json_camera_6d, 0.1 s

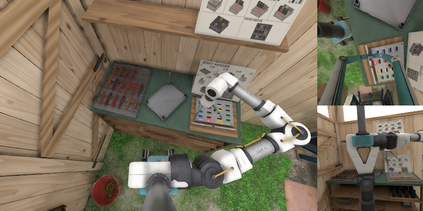R 283 37 927, 1 41 91, 79 -56 25, 96, tips 0 -12 200, 12 7 201, -119 69 177. Base. Camera 1085, -1 -41 -91
{"arm": {"position": [0.283, 0.037, 0.927], "rotation": [-0.615, -0.716, 0.330, 0.788, -0.562, 0.249], "gripper": 0.096, "thumb": [0.000, -0.012, 0.200], "index": [0.012, 0.007, 0.201], "middle": [-0.119, 0.069, 0.177]}, "base": [0.000, 0.000, 0.000]}

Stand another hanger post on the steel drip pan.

{"arm": {"position": [0.219, 0.009, 0.941], "rotation": [-0.566, -0.749, 0.345, 0.825, -0.517, 0.230], "gripper": 0.081, "thumb": [0.000, -0.006, 0.198], "index": [0.006, -0.001, 0.199], "middle": [-0.119, 0.069, 0.177]}, "base": [0.000, 0.000, 0.000]}
